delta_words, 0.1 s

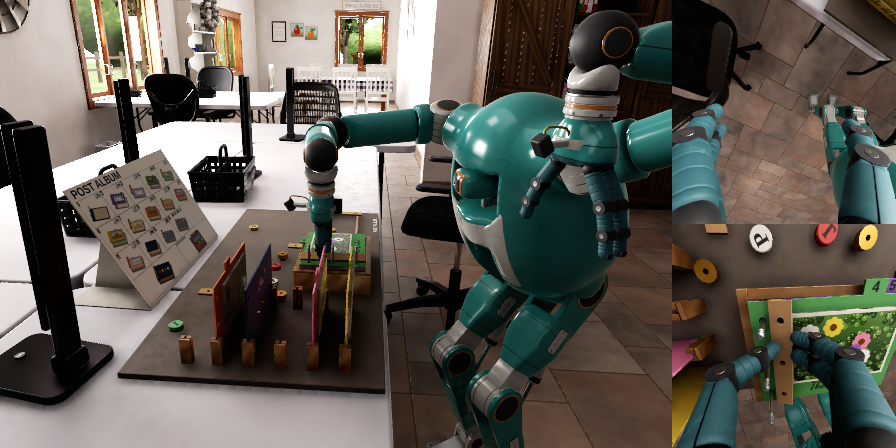R -27 437 975, 1 99 13, 5 -13 99, 11, tips 0 -13 144, 12 15 146, -12 15 146. L 319 222 590, 0 100 0, -35 0 94, 126, tips 0 75 145, 12 -74 147, -12 -74 147. Base. Camera 1275, 0 35 94, 100 -1 0

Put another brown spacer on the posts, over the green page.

R up 2 close 11t500509497i500493498m500493498 L right 0 B500500500
